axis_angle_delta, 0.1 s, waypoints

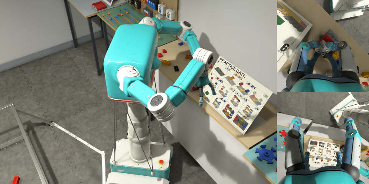R 384 -294 409, -1 0 -100, -15 99 0, 126, tips 0 -73 123, 72 0 123, 0 72 123, -72 0 123. L 383 199 50, -1 0 -100, -82 -57 0, 25, tips 0 19 122, 18 0 122, 0 -20 122, -20 0 122. Base. Camera 329 -1361 1375, -16 72 -67, 98 18 -5

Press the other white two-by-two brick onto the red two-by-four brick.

right position: 0.0 0.0 0.0; rotation: 0.04 -0.70 0.71 0.2; thumb: 0.0 0.0 0.0; index: 0.0 0.0 0.0; ring: 0.0 0.0 0.0
left position: -0.1 0.1 -0.9; rotation: -0.62 -0.59 -0.52 0.7; gripper: 1.0; thumb: 0.0 -2.1 -1.3; index: -3.2 0.0 -2.2; middle: 0.0 3.1 -2.1; ring: 3.1 0.0 -2.1
base: 0.0 0.0 0.0
